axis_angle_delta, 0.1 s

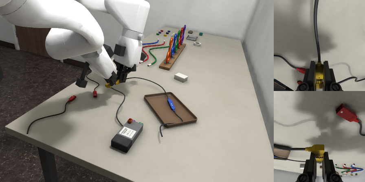R 632 112 84, 46 29 -84, -53 85 0, 13. L 683 144 77, -21 -13 -97, 53 -85 0, 13. Camera 527 -534 417, 27 82 -50, 96 -26 10

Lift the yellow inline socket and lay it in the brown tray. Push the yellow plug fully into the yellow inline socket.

right position: 0.1 0.1 -0.1; rotation: 0.69 -0.29 -0.67 0.2; gripper: 0.0
left position: 0.0 0.0 0.0; gripper: 0.0
